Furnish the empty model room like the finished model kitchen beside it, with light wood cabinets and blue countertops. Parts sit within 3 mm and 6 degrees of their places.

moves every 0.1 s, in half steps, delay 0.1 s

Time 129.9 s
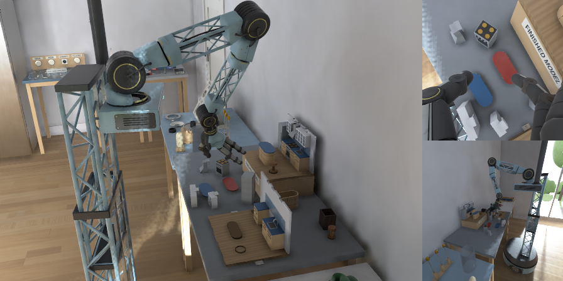C523 R501719710521589541589500455071t500451676i530625657m500546678r470623659e535558655

R503526617514554489500
R502532597512546490500
R502534575508536490500r500503497
R502536542505522493500
R503532516503508495500
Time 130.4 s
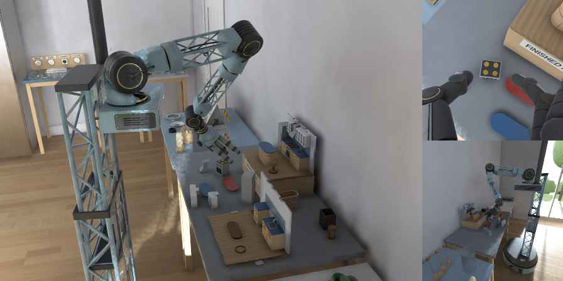C523 R502725734542583536565500424071t500451676i530625657m500546678r470623659e531574671

R502520500
hold
hold
R500502500
hold
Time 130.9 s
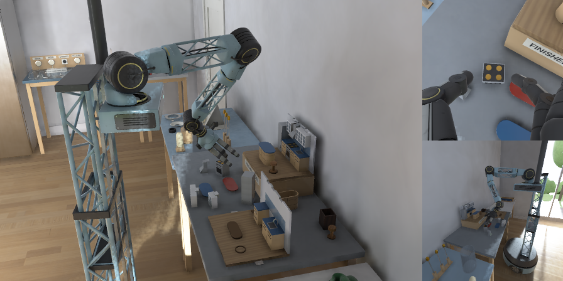C523 R502730736545582536563500422071t500451676i530625657m500546678r470622659e530580674

R501512496
R499524496500502500500
R499536494
R499542496
R499542496
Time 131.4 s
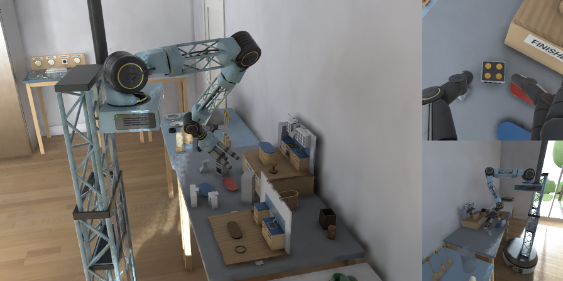C523 R502734736545582535562500421071t500451676i530625657m500546678r470622659e531584674

R500538498
R500530498
R500522500
R500512500
hold
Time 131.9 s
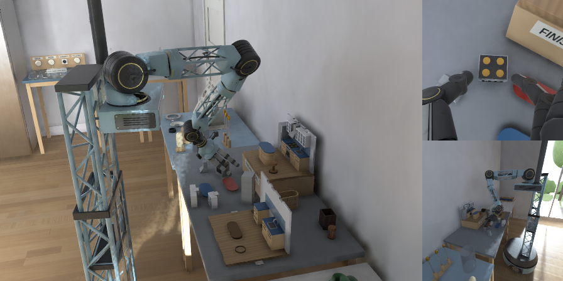C523 R502743735545582535562500421071t500451676i530625657m500546678r470622659e530593675

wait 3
Rt500502500m500498500r500502498
Rt500505500m500495500
hold
Rt500505500m500495500r500503497
Rt500505500m500495500
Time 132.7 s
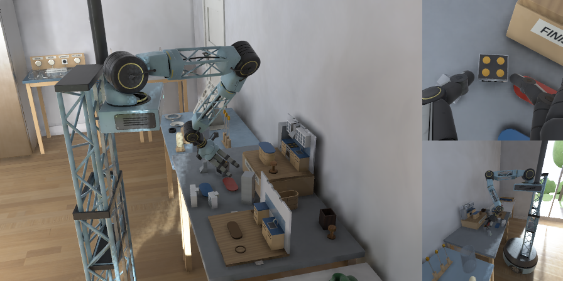C523 R502744735545582535562500421065t500454676i530625657m500542678r470621660e530593675

Rt500505500m500495500
Rt500505500m500495500
Rt500505500m500495500
Rt500505500m500500501
Rt500504499i500499501m500494499r500503497
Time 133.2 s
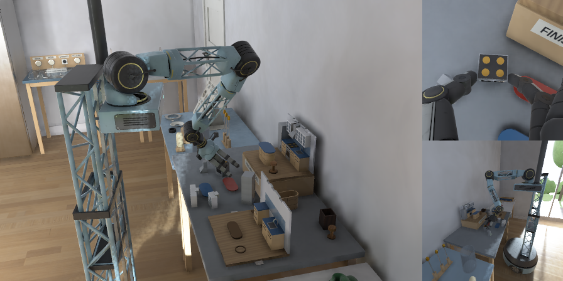C523 R502744735545582535562500421054t500460676i530625657m500537678r470621660e530593675

Rt500508498i500495504m500487497r500499500
Rt500511497i500493506m500480494r500495504
Ri500493506m500481495r500493505
R500496500t500512497i500492506m500480495r500495504
R500494500i500492506r500497502
